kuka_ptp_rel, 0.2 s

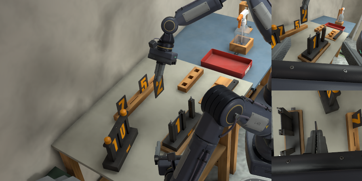R joints -14 39 6 80 6 50 118, 553 15 245, 13 51 -85, 97 -25 0, 2. L joints 33 31 -27 99 56 106 28, 373 334 240, 29 -95 -12, -96 -29 0, 110. Torso joints 576. Base. Camera 56 1143 1259, 36 -67 -65, -92 -37 -13

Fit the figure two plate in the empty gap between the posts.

R: PTP_REL {A1 -3.36, A2 -5.91, A3 -0.15, A4 8.61, A5 0.16, A6 -3.20, A7 3.28}
R: GRIP(0.0)
